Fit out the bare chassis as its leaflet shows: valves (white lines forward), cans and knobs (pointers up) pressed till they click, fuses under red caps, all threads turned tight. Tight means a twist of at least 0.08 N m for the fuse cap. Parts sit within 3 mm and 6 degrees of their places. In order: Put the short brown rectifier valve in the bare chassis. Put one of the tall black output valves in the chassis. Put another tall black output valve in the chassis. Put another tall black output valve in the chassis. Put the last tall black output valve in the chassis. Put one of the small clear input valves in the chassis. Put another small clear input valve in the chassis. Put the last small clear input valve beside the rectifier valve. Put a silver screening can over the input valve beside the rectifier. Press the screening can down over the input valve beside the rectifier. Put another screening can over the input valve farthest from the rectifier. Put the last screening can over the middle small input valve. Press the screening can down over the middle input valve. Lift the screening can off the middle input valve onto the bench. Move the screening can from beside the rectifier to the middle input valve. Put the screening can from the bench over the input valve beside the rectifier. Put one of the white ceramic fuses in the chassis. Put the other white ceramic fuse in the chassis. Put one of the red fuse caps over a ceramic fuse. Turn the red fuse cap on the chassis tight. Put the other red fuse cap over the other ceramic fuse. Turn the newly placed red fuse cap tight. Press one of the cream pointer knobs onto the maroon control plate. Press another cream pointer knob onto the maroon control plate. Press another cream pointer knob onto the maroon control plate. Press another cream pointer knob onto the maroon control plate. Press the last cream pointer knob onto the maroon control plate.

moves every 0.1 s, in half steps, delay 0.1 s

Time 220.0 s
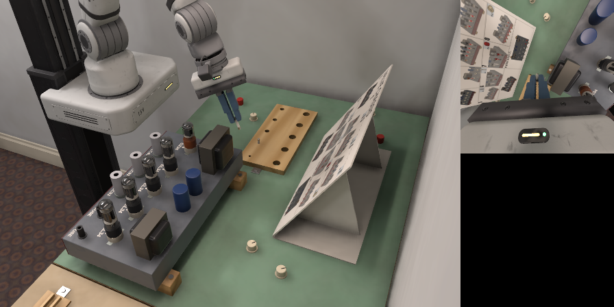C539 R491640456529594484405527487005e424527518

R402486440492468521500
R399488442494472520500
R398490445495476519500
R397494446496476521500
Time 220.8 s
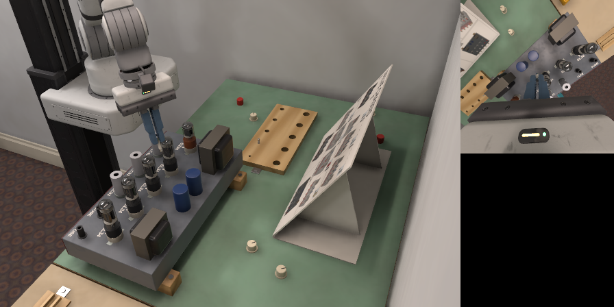C539 R449635432510598485415500448005e415527511

R404514439500468516500
R407522440502466515500
R411534439507464515500
R416548443507464512500
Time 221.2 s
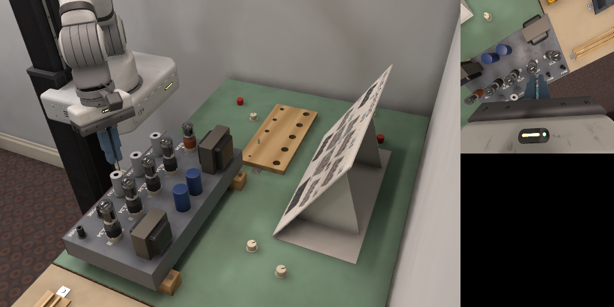C539 R430638419503599488430493429005e412531500

R425566450510464508500
R436574457512466504500
R452574468513472502500
R469564479510480501500
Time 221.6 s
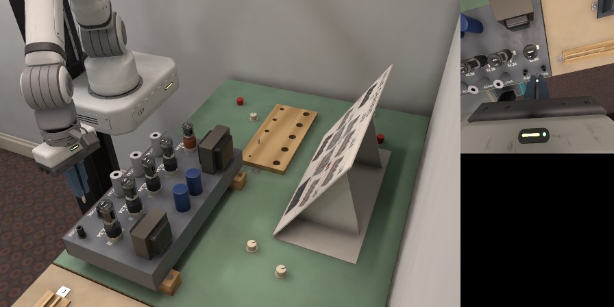C539 R415652409500600496451497413005e408540484

R483544492504490500500
R494526499
R500512500500500500500
hold
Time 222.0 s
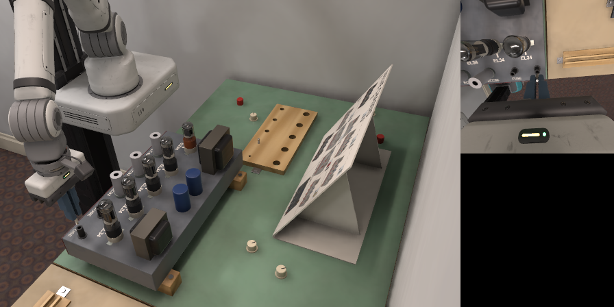C539 R412660407501600500457500410005e407544479

R500500500
hold
hold
hold
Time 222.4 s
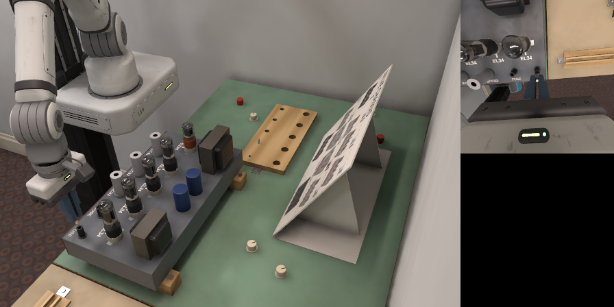C539 R412661407500600500457500410005e407544479

R500504500
R500508500
R500510500
R500510500
R501510502
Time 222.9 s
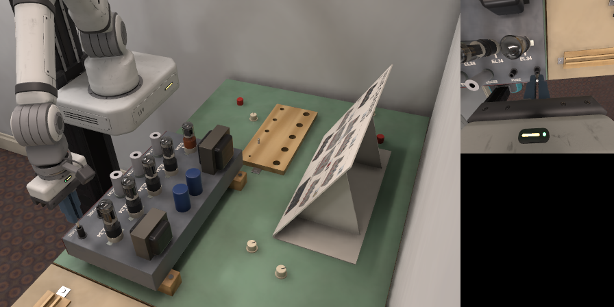C539 R412662407500600500457500410005e407545478

R500510500
R500508500
hold
hold
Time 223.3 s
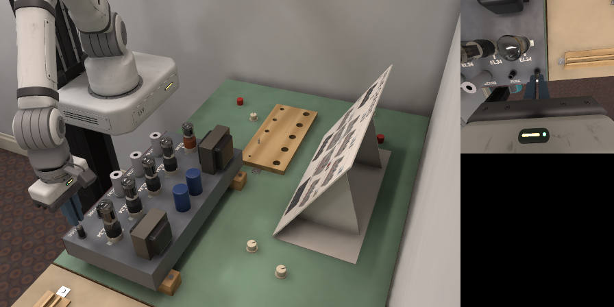C539 R412664407500600500457500410005e407546477

hold
R500506500
R500512500
R500516500
R500516500
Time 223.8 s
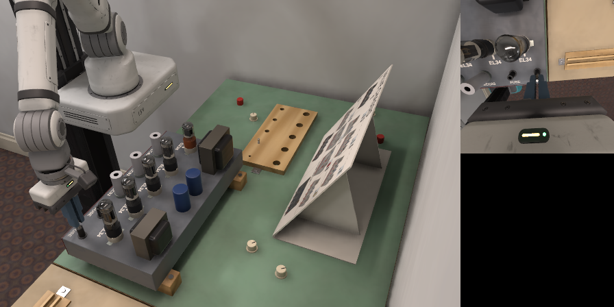C539 R412666407500600500457500410005e407547476

R500512500
R500508500
R500504500
hold
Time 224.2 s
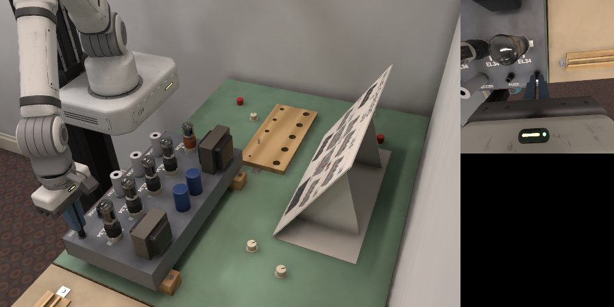C539 R412668407500600500457500410005e407548475

hold
R500500500500500500511
hold
hold
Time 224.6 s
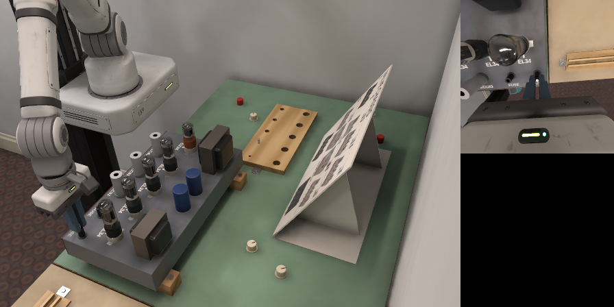C539 R412668407500600500457500410016e407548475

hold
hold
hold
hold
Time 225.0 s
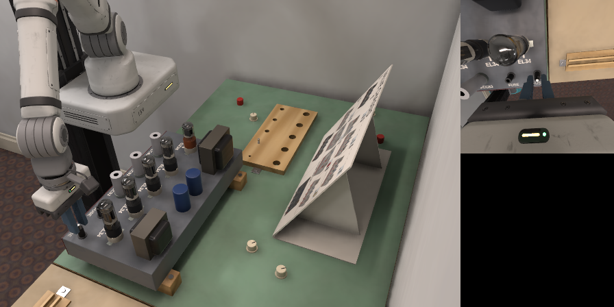C539 R412668407500600500457500410016e407548475

hold
hold
R501484502
R503466505500500500504
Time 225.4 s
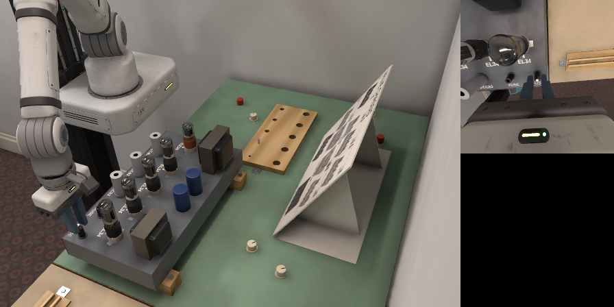C539 R412667407500600500457500410016e407547476

R513442518
R527428533
R545426550
R557436566
